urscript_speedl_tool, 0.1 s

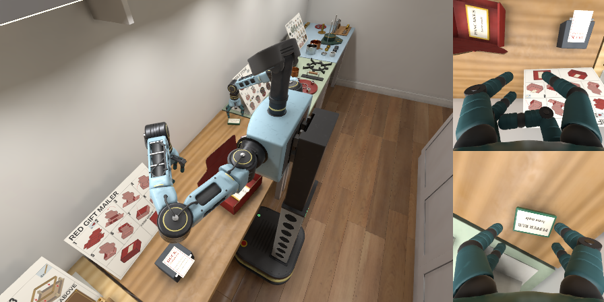R -3 985 1284, 0 100 0, -100 0 -8, 79, tips 19 -48 131, 19 48 131, -19 48 131, -19 -48 131. L -262 708 556, 0 100 0, -52 0 -86, 43, tips 19 28 132, 19 -31 131, -19 -28 131, -19 -27 85. Base. Camera 1059, -5 73 69, 100 7 0

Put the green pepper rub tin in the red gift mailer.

speedl(in_tool([0.000, 0.007, 0.004, 0.00, 0.00, -0.73]), a=5) # right
rq_move(73) # right
set_thumb([0.000, 0.000, 0.000]) # right
set_index([0.000, 0.000, 0.000]) # right
set_middle([0.000, 0.000, 0.000]) # right
set_ring([0.000, 0.000, 0.000]) # right
speedl(in_tool([0.000, 0.000, 0.000, 0.00, 0.00, 0.00]), a=5) # left
rq_move(156) # left
set_thumb([0.000, 0.000, 0.000]) # left
set_index([0.000, 0.000, 0.000]) # left
set_middle([0.000, 0.000, 0.000]) # left
set_ring([0.000, 0.000, 0.000]) # left
set_base([0.000, 0.000, 0.00])
